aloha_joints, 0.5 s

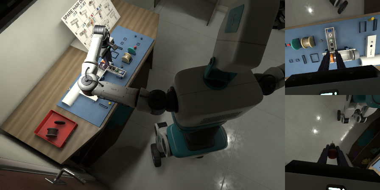R joints 127 75 -92 115 -66 115 -124, 331 -359 290, 0 0 -100, 20 98 0, 29. L joints 93 67 -90 86 -89 93 -109, 480 438 116, 0 0 -100, -79 61 0, 22. Torso joints 328. Base. Camera -255 363 1091, 43 -8 -90, -19 -98 0
[1.615, 1.167, -1.563, 1.499, -1.552, 1.621, -1.899, 0.17, 2.219, 1.315, -1.613, 2.006, -1.147, 2.014, -2.156, 0.23, 0.328, 0.000, 0.000, 0.000]

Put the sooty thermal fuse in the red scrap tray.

[1.552, 1.168, -1.577, 1.502, -1.572, 1.546, -1.898, 0.17, 2.219, 1.315, -1.613, 2.006, -1.147, 2.014, -2.156, 0.00, 0.328, 0.000, 0.000, 0.000]
